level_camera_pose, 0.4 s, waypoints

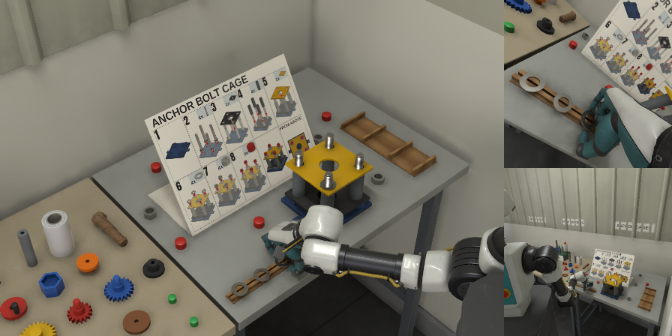R 45 1230 1073, 1 100 0, -64 0 77, 30, tips 16 16 107, 16 78 108, 6 43 75, -10 40 66, -21 39 59. Base. Camera 1237, -1 66 75, 100 2 0
R511807518501600500436500577030t500500500i500500500m500500500r500500500l500500500 B500500500

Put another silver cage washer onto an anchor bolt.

R511808518500600500436500577024t501504500i500499500r500500499
